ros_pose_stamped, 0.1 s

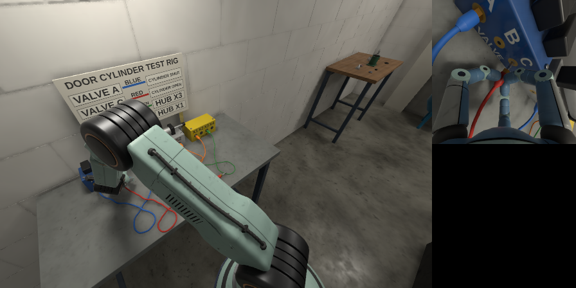R 665 15 42, 66 -25 -71, 3 -94 35, 9, tips 0 -15 133, 7 4 129, -12 8 133. Base. Camera 19 143 704, 44 -59 -68, -80 -59 0
pose: {position: {x: 0.6648, y: 0.0148, z: 0.0423}, orientation: {x: 0.921, y: 0.075, z: 0.346, w: 0.163}}
gripper: {position: 0.0088}
thumb: {thumb_x: 0.0000, thumb_y: -0.0145, thumb_z: 0.1330}
index: {index_x: 0.0070, index_y: 0.0042, index_z: 0.1290}
middle: {middle_x: -0.0119, middle_y: 0.0084, middle_z: 0.1329}
base: {forward: 0.0000, left: 0.0000, turn_left: 0.000}

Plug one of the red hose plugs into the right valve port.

pose: {position: {x: 0.6672, y: 0.0137, z: 0.0427}, orientation: {x: 0.912, y: 0.074, z: 0.365, w: 0.171}}
gripper: {position: 0.0005}
thumb: {thumb_x: 0.0000, thumb_y: -0.0065, thumb_z: 0.1280}
index: {index_x: 0.0040, index_y: 0.0022, index_z: 0.1270}
middle: {middle_x: -0.0049, middle_y: -0.0006, middle_z: 0.1259}
base: {forward: 0.0001, left: 0.0000, turn_left: 0.000}
